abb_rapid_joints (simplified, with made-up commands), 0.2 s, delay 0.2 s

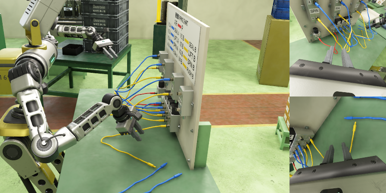R joints 25 48 -24 117 -133 79 66, 487 -241 113, 54 19 -82, -35 -83 -43, 26. L joints 76 110 -75 122 -43 43 -52, 379 339 281, 61 -61 -52, -71 -71 0, 25. Torso joints 412. Base. Camera 383 -1331 758, 10 91 -39, 99 -9 3
T_ROB_R: MoveAbsJ [24.7,47.7,-23.9,117.0,-133.1,78.8,66.0], v10, fine, tool0;
T_ROB_R: g_MoveTo 25.8;
T_ROB_L: MoveAbsJ [76.2,110.4,-74.9,122.3,-42.6,43.2,-52.0], v10, fine, tool0;
T_ROB_L: g_MoveTo 25.5;
Set_torso [412.1];
Set_base [0.0,0.0,0.0];

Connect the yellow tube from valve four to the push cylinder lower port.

T_ROB_R: MoveAbsJ [32.9,50.1,-38.9,120.4,-147.0,103.2,84.5], v300, fine, tool0;
T_ROB_L: MoveAbsJ [76.2,110.4,-74.8,122.3,-42.7,43.3,-51.9], v10, fine, tool0;
Set_base [0.2,0.0,0.0];
